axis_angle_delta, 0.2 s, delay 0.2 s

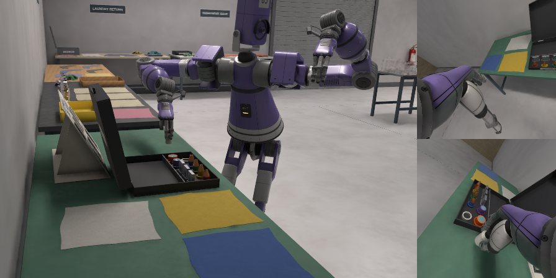R 379 -225 95, 0 0 -100, 87 50 0, 20, tips 15 28 124, 25 64 126, 6 64 125, -10 43 55. L 351 364 383, 0 0 -100, -100 0 0, 96, tips 15 12 123, 21 -106 124, 4 -106 125, -13 -107 122. Base. Camera 1854 599 556, -88 -38 -27, -41 91 3

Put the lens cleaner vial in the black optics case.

right position: 2.4 6.5 0.1; rotation: 0.04 -0.08 -1.00 2.4; gripper: 0.5; thumb: 0.2 1.5 -0.4; index: -0.2 -0.8 -0.3; middle: 0.0 -0.5 -0.2; ring: 0.0 -0.1 0.0
left position: 0.0 0.0 0.0
base: 0.0 0.0 0.0
